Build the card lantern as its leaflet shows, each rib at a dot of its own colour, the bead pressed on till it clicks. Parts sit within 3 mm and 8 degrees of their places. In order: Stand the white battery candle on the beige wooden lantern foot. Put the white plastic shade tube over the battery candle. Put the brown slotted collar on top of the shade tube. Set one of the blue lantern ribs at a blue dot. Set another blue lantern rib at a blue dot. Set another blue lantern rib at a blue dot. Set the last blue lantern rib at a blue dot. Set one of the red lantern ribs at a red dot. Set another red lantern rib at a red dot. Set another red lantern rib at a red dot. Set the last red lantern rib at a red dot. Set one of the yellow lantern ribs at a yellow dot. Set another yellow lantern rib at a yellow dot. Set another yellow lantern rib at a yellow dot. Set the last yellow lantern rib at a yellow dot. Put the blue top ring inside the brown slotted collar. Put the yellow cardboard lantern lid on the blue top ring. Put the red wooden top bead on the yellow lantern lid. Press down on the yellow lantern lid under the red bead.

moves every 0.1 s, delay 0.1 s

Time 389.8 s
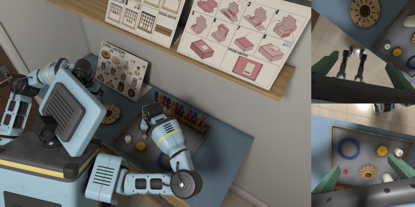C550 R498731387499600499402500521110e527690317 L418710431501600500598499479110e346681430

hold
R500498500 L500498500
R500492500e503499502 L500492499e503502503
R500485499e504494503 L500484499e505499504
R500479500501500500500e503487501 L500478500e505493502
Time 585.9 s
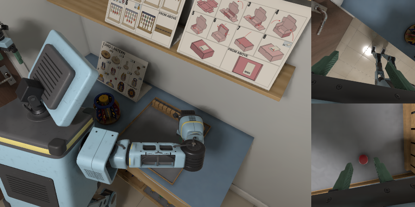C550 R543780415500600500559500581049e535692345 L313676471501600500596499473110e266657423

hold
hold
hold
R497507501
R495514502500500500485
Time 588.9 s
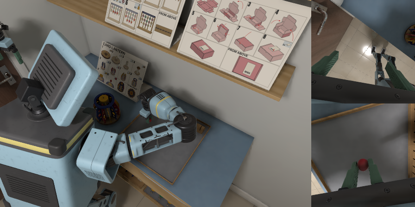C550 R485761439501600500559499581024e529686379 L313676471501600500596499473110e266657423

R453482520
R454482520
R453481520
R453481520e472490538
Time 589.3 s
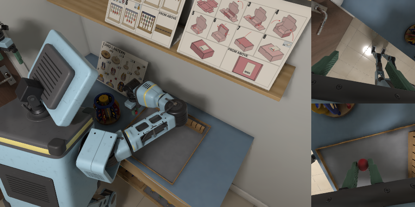C550 R465753448501600500559499581024e520683395 L313676471501600500596499473110e266657423

R453482520e469488536
R454481520e467489534
R454481520500499500500e465490532
R454483520e463492530
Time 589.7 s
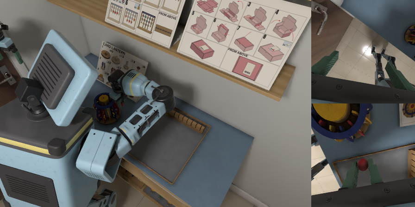C550 R444745456501600500558499581024e505678410 L313676471501600500596499473110e266657423

R453483521
R455488519
R465496514
R476501510
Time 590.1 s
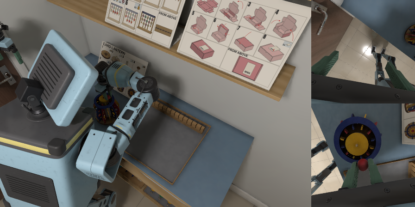C550 R426740464502600500558499581024e489676421 L313676471501600500596499473110e266657423

R489502505
R497501502
hold
R500500500
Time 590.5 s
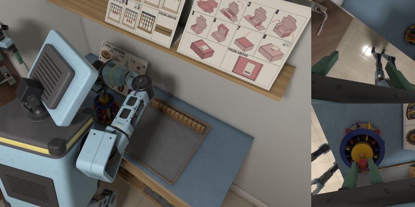C550 R423740466501600500558499581024e486677422 L313676471501600500596499473110e266657423

R499500501
R495501504
R492502507
R494503505
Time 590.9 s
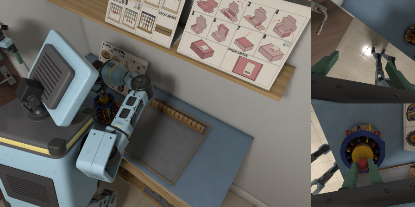C550 R421741467501600500558499581024e484677423 L313676471501600500596499473110e266657423

R497504502
R500506500
R501508500
R501508500
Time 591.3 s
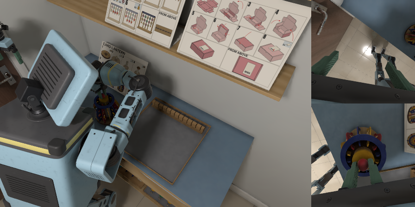C550 R420743468501600500558499581024e483679424 L313676471501600500596499473110e266657423

R501506500
hold
hold
R500504500
R500508500
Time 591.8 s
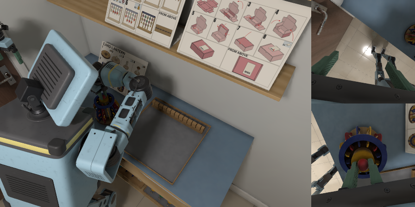C550 R420745468501600500558499581024e483679424 L313676471501600500596499473110e266657423

R500511500
R500512500
R500511500
R501509500499500500500
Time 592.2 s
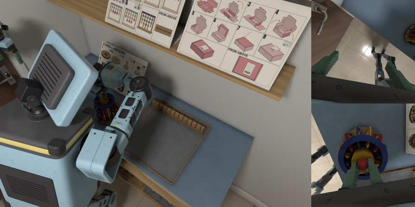C550 R420746468501600501558499581024e483680424 L313676471501600500596499473110e266657423

R501503500
R501498500
R500497500
hold
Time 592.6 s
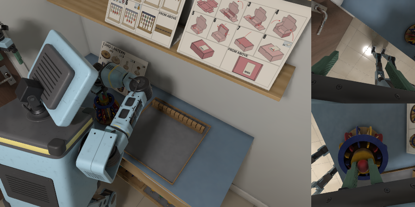C550 R420746468501600500558499581024e483680424 L313676471501600500596499473110e266657423

hold
hold
hold
R500499500
R500497500
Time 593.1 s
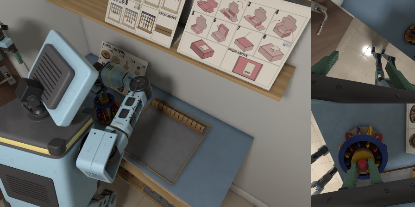C550 R420746468501600500558499581024e483680424 L313676471501600500596499473110e266657423

hold
hold
hold
R500503500
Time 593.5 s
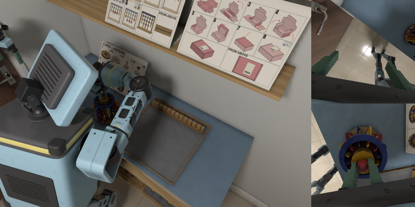C550 R420745468501600500558499581024e483680424 L313676471501600500596499473110e266657423

R500506500
R500505500
hold
hold
R500502500500500500511
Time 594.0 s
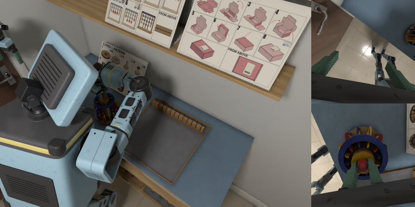C550 R420746468501600500558499581024e483680424 L313676471501600500596499473110e266657423

hold
hold
R500501500
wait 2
R500494500
